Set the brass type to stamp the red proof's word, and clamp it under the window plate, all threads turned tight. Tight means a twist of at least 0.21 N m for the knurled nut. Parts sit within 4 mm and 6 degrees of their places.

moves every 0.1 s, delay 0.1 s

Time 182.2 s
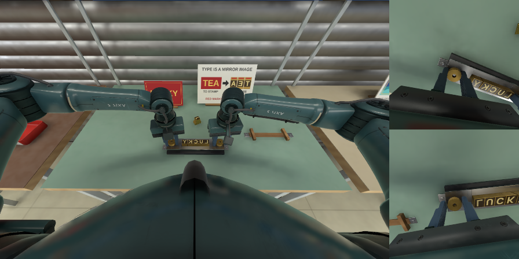C550 R529618324500600500405500468037e600558300 L478618325500600500600500496029e408546305 E500551

R500500500501444500500 L499499502501556500500
R500500500501445500500e500491502 L499499502501556499500
R499500500501444500500 L499499501501548499510
R500500500501444500500 L499499501500510500508
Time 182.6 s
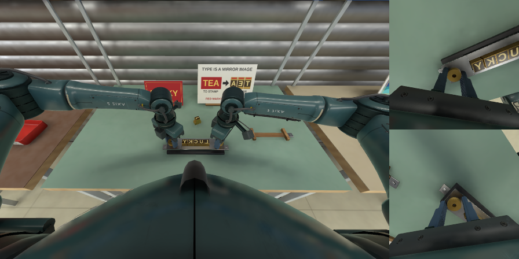C550 R529618325500600500458500409037e600555301 L478618325500600500566500425029e408544305 E500551

R500500500501444500500 L500499501500469500500
R500499500501444500500 L501500500500448500500
R500500500501444499500 L500501500500445500500
R500500500501444499500 L500500500500445500500e500501500
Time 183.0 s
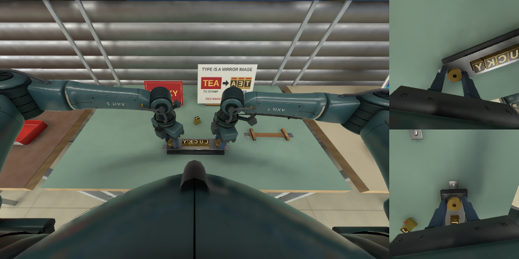C550 R529618325500600500538500408037e600553302 L478618325500600500591500459037e408546305 E500551

R500500500500444500500 L500500500499444500500
R500500500500445500500 L500500500499444500500
R500500500501445500500e500492501 L500500500500444500500
R500500500501444500500 L500500500500444500500
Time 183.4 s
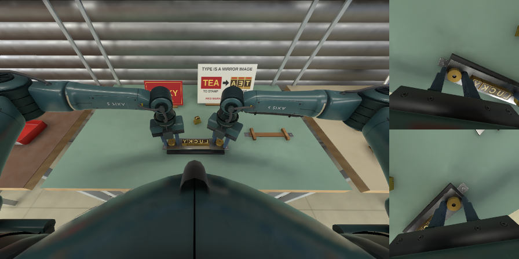C550 R529618325500600500593499464037e599551302 L478618325500600500592500538037e408546305 E500551

R500500500501444500500 L500500500500444500500
R500501500501444500500 L500500500500444500500
R499500500501444500500 L500500500500444500500
R500499500501444500500 L500500500499444500500e501503500
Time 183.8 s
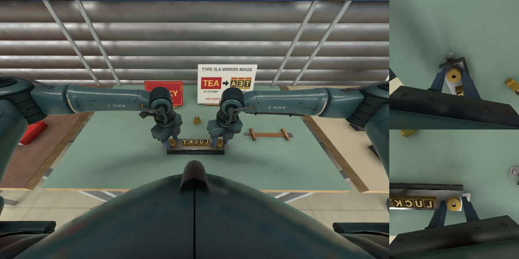C550 R529619325500600500590500544037e599549303 L478618325500600500535500594037e407549304 E500551

R500500500501452500483 L500500500499444500500
R500500500500489500500 L500500500500445500500
R500500500499530500500 L500500500500445501500
R500500500499552500500 L500500500499444500500
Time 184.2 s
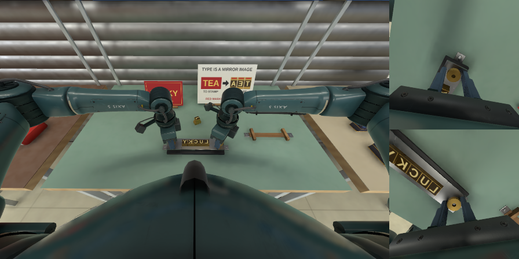C550 R529618325500600500567500574028e599549303 L478618325500600500456500590037e407551304 E500551

R500500500499556500500e499501500 L501500500500444500500e500503500
R500500500499556500492 L500500500500444501500
R500500500499556500500 L500500500500445500500
R500499500498556501500 L500500500500444500500
